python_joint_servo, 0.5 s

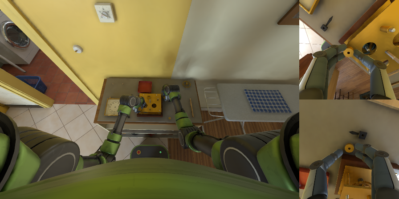R joints -8 10 73 9 -44 166, 586 -140 48, 0 0 -100, -95 -30 0, 30, tips 0 -24 145, 12 23 147, -12 23 147. L joints -16 -8 107 23 -66 142, 437 76 119, -2 1 -100, 63 -77 -2, 16, tips 0 17 144, 12 -15 146, -12 -16 146. Torso joints 817. Base. Head 0 63. Camera 97 0 953, 45 0 -89, 0 -100 0
right.servo_j([-0.133, 0.183, 1.277, 0.160, -0.776, 2.898])
right.gripper.move(0.030)
right.move_thumb(0.000, -0.024, 0.145)
right.move_index(0.012, 0.023, 0.147)
right.move_middle(-0.012, 0.023, 0.147)
left.servo_j([-0.285, -0.147, 1.861, 0.404, -1.158, 2.487])
left.gripper.move(0.016)
left.move_thumb(0.000, 0.017, 0.144)
left.move_index(0.012, -0.015, 0.146)
left.move_middle(-0.012, -0.016, 0.146)
torso.move(0.817)
base.move(0.000, 0.000, 0.000)
head.move(0.001, 1.099)

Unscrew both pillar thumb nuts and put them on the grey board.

right.move_thumb(0.000, -0.024, 0.146)
left.servo_j([-0.349, -0.176, 1.897, 0.167, -1.046, 2.876])
left.gripper.move(0.001)
left.move_thumb(0.000, 0.009, 0.141)
left.move_index(0.012, -0.010, 0.144)
left.move_middle(-0.012, -0.009, 0.144)
